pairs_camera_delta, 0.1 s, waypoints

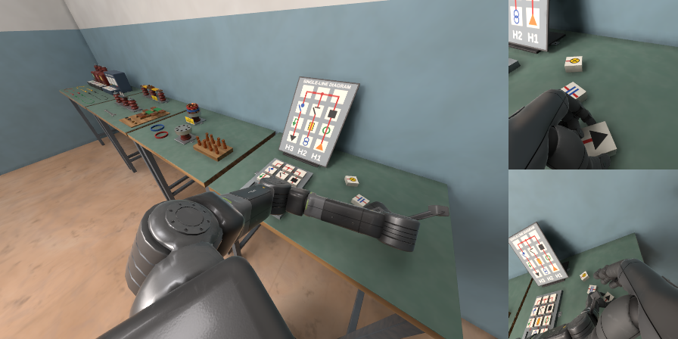R 417 55 184, -64 -3 77, 75 -28 60, 96, tips 15 -12 123, 21 106 124, 4 106 125, -13 107 122, -28 104 102. L 440 181 575, 57 59 57, 10 64 -76, 25, tips 15 -19 125, 15 -75 126, 6 -44 74, -10 -40 66, -22 -39 59. Base. Head 57 39. Camera 547, -3 -76 -64

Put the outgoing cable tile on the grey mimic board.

R: position x=+0 y=+0 z=+0 rotation rx=-0.1 ry=+0.1 rz=+0.0 | L: position x=+0 y=-5 z=-4 rotation rx=+0.3 ry=+0.1 rz=+0.3 grip=-15 thumb thumb_x=+1 thumb_y=-15 thumb_z=-3 index index_x=+2 index_y=+16 index_z=-4 middle middle_x=+0 middle_y=+0 middle_z=-3 ring ring_x=+0 ring_y=+0 ring_z=-3 little little_x=+1 little_y=-1 little_z=-2 | base forward=-1 left=+0 turn_left=+0.0 | head pan=-0.1 tilt=+0.0
